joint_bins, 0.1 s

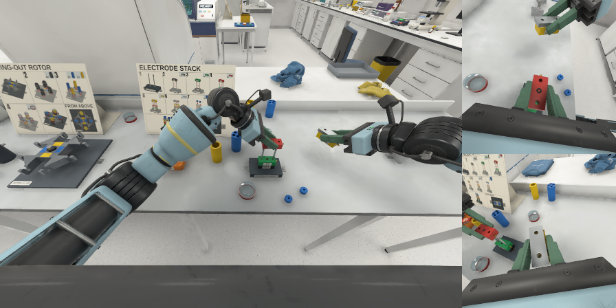R joints 110 80 -93 121 -110 32 20, 536 -308 173, 70 42 -57, 51 -86 0, 29. L joints 83 2 -50 78 -104 75 -33, 532 -134 152, -2 -75 -66, -100 1 1, 29. Torso joints 440. Base. Head 0 49. Camera 173 0 499, 66 0 -75, 0 -100 0

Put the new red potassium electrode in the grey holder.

128 128 128 128 128 128 128 0 127 128 128 127 128 127 127 0 128 128 128 128 128 128
